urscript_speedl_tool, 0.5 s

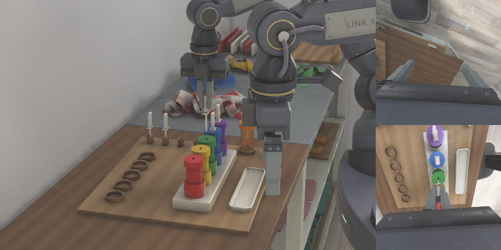R 32 527 1447, 1 100 2, 96 0 -27, 7. L 119 433 880, 0 100 0, -7 0 -100, 110. Base. Camera 758, -1 37 93, 100 2 0

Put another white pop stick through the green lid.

speedl(in_tool([-0.001, 0.000, 0.042, 0.00, 0.00, 0.00]), a=5) # right
rq_move(241) # right
speedl(in_tool([0.000, 0.000, 0.000, 0.00, 0.00, 0.00]), a=5) # left
rq_move(0) # left
set_base([0.000, 0.000, 0.000])
